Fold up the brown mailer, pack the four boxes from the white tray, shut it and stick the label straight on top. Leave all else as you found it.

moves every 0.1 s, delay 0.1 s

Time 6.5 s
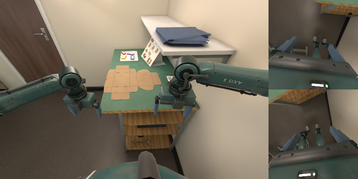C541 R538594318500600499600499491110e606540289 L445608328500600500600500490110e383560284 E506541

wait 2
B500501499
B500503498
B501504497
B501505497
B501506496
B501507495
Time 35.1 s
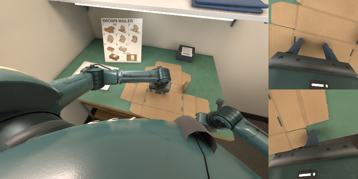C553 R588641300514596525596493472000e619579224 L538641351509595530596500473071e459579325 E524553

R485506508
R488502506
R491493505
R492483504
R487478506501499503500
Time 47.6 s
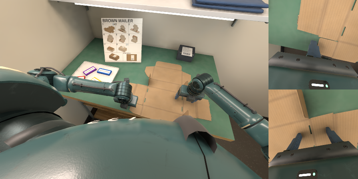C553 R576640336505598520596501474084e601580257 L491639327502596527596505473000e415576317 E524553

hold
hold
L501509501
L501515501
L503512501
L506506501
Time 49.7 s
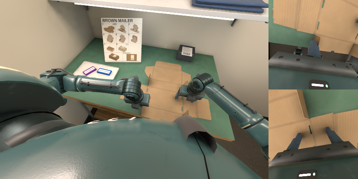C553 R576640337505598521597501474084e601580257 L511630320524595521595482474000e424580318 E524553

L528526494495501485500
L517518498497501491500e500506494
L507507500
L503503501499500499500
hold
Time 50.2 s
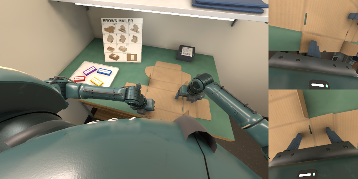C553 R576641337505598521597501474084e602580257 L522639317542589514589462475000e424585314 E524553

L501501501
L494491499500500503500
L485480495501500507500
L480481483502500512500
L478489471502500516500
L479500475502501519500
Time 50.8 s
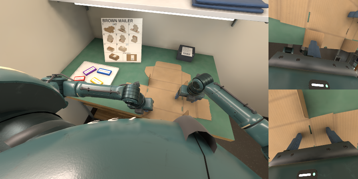C553 R576640337505598521597501474084e602580257 L516632313534593516592470475000e423583316 E524553

L480508486503501519500
L484512495502500516500
L489512498501500511500
L494508501500500506500
L498504501500500503500e503499503
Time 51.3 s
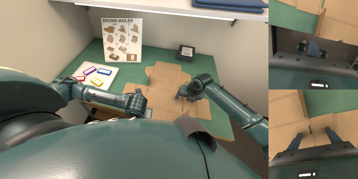C553 R576640337505598521597501474084e601580257 L507635305508598520596498473000e431587316 E524553

hold
hold
L502507505
L503511508
L503512508
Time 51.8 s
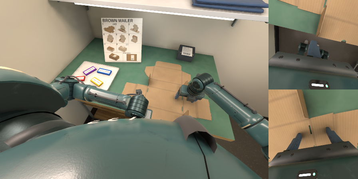C553 R576640337505598521597501474084e602580257 L507637305505598520596500474000e432586317 E524553

L502508508
L502498508
L503488509
L504482510499500500500
L504479512498500500500
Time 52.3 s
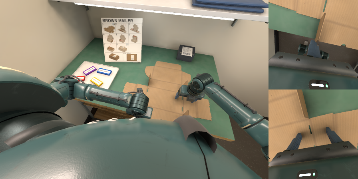C553 R576640337505598521597501474084e602580257 L508636309505598520596500473000e432585318 E524553

L504479515497500501500
L506480518496500501500
L507483522495500501500
L508485525494500501500
L508489527494499502500
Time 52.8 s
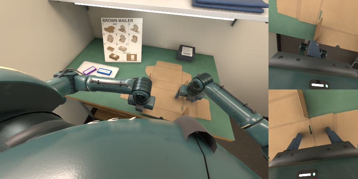C553 R576640337505598521596501472084e601580257 L509626315504599513596500473000e434581321 E524553

L509493528493499502500e508488510
L509497529493500502500
L509501529494500501500
L508506526494500502500
L507509524494499502500
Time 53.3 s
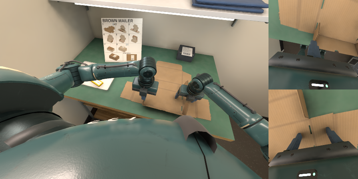C553 R576640337505598521596501472084e601580257 L513622328500600501596500473000e438576326 E524553

L507510524496499501500
L507510522498500500500
L504508515
L502504507
hold
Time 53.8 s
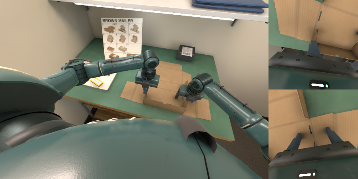C553 R576640337505598521596501472084e601580257 L516625338499600495596500473000e443575327 E524553

hold
R501520498502499498500
R501520497507499497500
R501520498511499496500
R501520498512499495500
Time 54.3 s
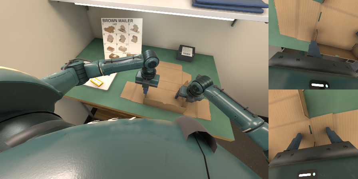C553 R576640337508595529596501472084e602581255 L516625338499600495596499473000e443575327 E524553

R501519498513499495500
R501519498513499496500
R501519499509499497500
hold
R501520499
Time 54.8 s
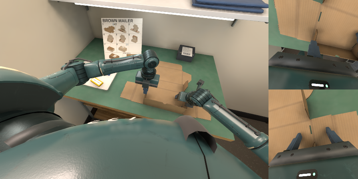C553 R576639337514585551596500473084e606585246 L516625338499600495596500473000e443575327 E524553

hold
hold
L504492512501500500500
L507483524503500500500
L512485539506500498500
L515493550509501497500
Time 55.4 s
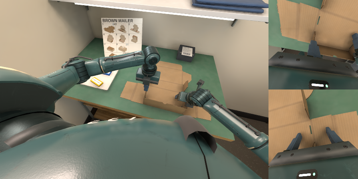C553 R576639337514585550596501473084e606585246 L517621342499600497596500473000e445573328 E524553

L516498556510501497500
L517499557510501497500
L517499557510501497500e521486506
L517501556510501497500
L515511551509500497500
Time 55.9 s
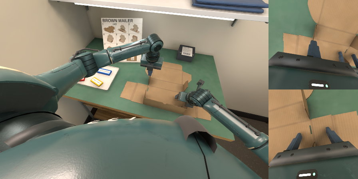C553 R576639337514585550596501473084e606585246 L525618370504599514596500472000e454567332 E524553

L512523541507500498500
L508528528505500499500
L505527517
L503518508
hold
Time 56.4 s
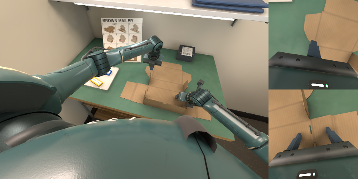C553 R576639337514585550596501473084e606585245 L530627388507597524596500471000e466566330 E524553

L501503502
hold
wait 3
L502503501
hold
hold
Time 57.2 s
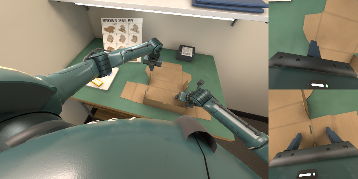C553 R576639337514585550596501473084e606585246 L530629388507597525596500471000e467567330 E524553

hold
L501518500
L501531498
L501528496
L500513495
L499498493
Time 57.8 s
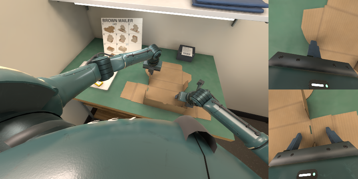C553 R576639337514585550596501473084e606585245 L530637387507597525596500471000e468570328 E524553

L496488490
L496483489
L496482488500500500500e480495506
L497482486501500500500
L496482484502500500500
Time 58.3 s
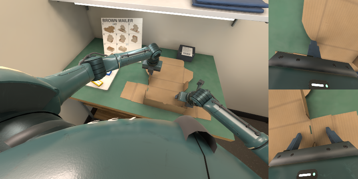C553 R576639337514585550596501473084e606585245 L528631381508596526596500471000e460570330 E524553

L495487481504500499500
L493491477505500499500
L492498474505500499500
L493502473504500499500
L493507473504500499500
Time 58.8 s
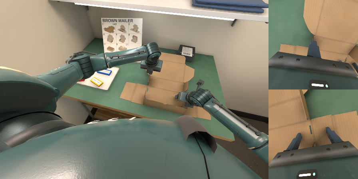C553 R576639337513585551597501474084e606585246 L526621371511592536596500472000e448570330 E524553

L493511474504500500500
L493515476504500500500
L494518479503500500500
L494520483501500500500
L495521487500500501500
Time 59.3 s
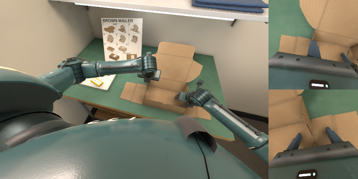C553 R576639337513585551597501474084e606585246 L522621357515587547596499471000e439575327 E524553

L497518494
Le500500500
hold
hold
hold
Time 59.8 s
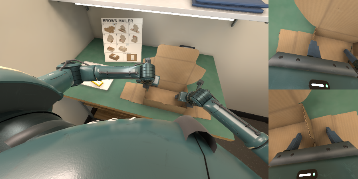C553 R576639337513585551597501474084e606585246 L521624353514587547596500471000e438575327 E524553

L499511502
L498513497
L497515495
L498515497
L499512500
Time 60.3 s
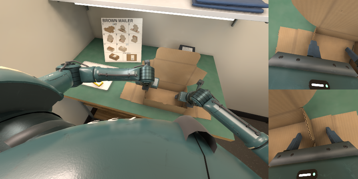C553 R576639337513585551597501474084e606585246 L520626351514587546596500471000e437576326 E524553

hold
hold
R502520498498501500460
R502520498498501500460
R502521498498501500460
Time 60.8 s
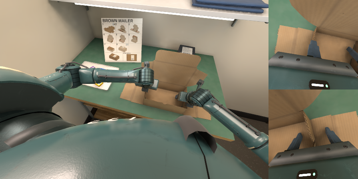C553 R576639337513585551596500474071e606585246 L520627350514587547596500471000e437577325 E524553

R502521498498500500460
R501521497498500500460
R501521497498500500460
R501521496498500500460
R502521496498501500464
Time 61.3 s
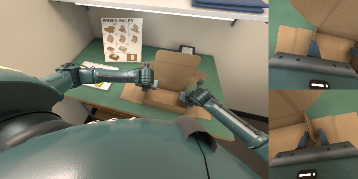C553 R576639338513585551597500474030e606585246 L520627350515587547596499471000e437577325 E524553

hold
hold
hold
hold
hold
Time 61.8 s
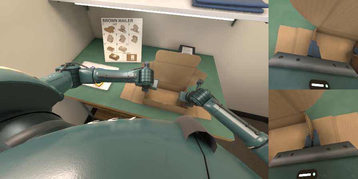C553 R576639338512585551597501475003e606585246 L520627350515587547596500471000e437577325 E524553

hold
L494496502497500501500
L485483501495500502510
L471478505493500502508
L458485507490500503500
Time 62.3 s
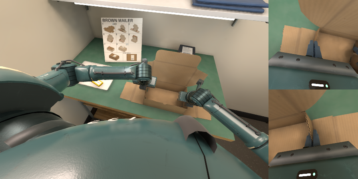C553 R575639337512585551597501475003e606585245 L515622349513589543596500471007e434575325 E524553

L451498511491500504500
L451508513493500504500e461483491
L455518516496500504500
L458525519499500503494
L463531517501500503500
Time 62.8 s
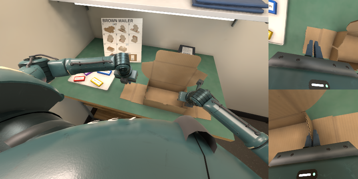C553 R575639338512585551597501475003e606585246 L490624356508594533596502471002e415567322 E524553

L469532515
L482530509
L494525504
L501515501
hold
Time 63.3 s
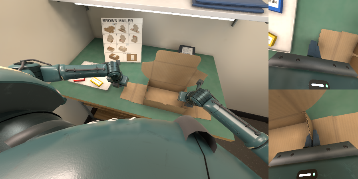C553 R575639338512585551597501475003e606585245 L479639360506594534596504471000e408568317 E524553

L501502501
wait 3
L501500501
hold
hold
L501501501
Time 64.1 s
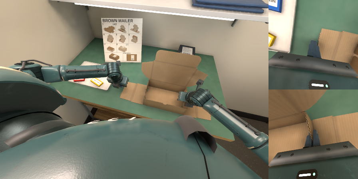C553 R575639338512585551597501475003e606585245 L479638360506594534596504471000e408568317 E524553

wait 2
L500502500500499501500
L499504499
L499505498499499500500
L499506499499499500500
L500506500
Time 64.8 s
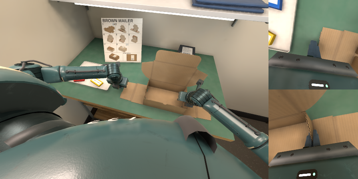C553 R575639338512585551597501475003e606585246 L478640359505594533596505473000e407569316 E524553

L501507501
L501507501
L501507501
L501501501
hold
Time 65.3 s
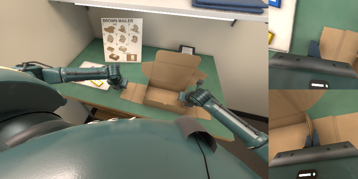C553 R575640338512585551597501475003e606585246 L478641359505594534596505473000e408569316 E524553

hold
hold
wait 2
L510503499
L517503497
L515502497
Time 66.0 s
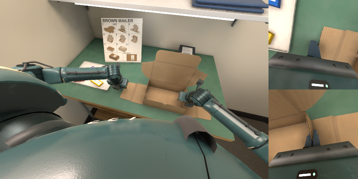C553 R575639338513585551597501475003e606585246 L479641359504594534596505473000e409570316 E524553

L509498498
L509489498
L512480497
L516477496
L519481495499501497500
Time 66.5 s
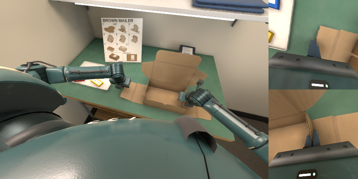C553 R576639337513585551597501475003e606585245 L483635358503594534596507474000e411569318 E524553

L519492494498501491500
L517502493496501484500
L515510492495501481500
L509507497496500481500
L507506496495500482500
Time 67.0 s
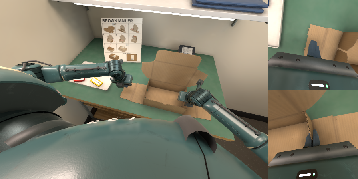C553 R575639338513585551597501475003e605585246 L489633355522593530595486473000e406569315 E524553

L508507497496500483500
L514513496499499489500
L519518496
L515514497
L507506500
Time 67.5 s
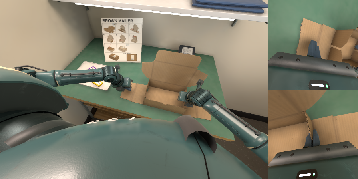C553 R575639337513585551597501475003e606585246 L496639352540587527591466475000e406573312 E524553

L501502501
L501502501500500500500
hold
L501500501
L502493501501500500500
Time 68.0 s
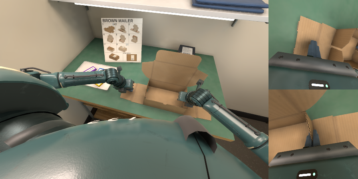C553 R576639337513585551597501475003e606585246 L496639352540587527591466475000e406573312 E524553

L505486501502499499510e498493503
L508482501501499495507e496492502
L509483501500499491508
L508488501498499486500
L507493501497499483514
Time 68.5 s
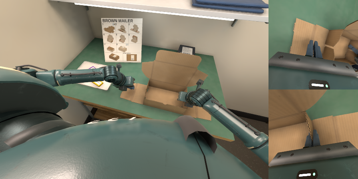C553 R575639337513585551597501475003e606585246 L498632352546584530588460475005e404570312 E524553

L506496501496499482500
L507497501496499482516
L506498502498498484500
L506499502499498486521
L506501502499498489500
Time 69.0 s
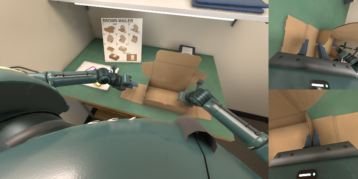C553 R576639337513585551597501475003e606585246 L502629352569567527572433480034e399568308 E524553

L508501502499498491509
L516500501500497493500
L525498500502497495496
L529495498503497501500
L527493499505497509497
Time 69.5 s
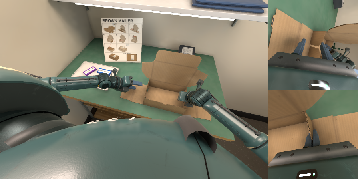C553 R576639337513585551597501475003e606585245 L510628351578555531561423483048e403578305 E524553

L524495499506497514500
L520498499506498517500
L516501498507498518500
L513504499507498518500
L510506499506499518500
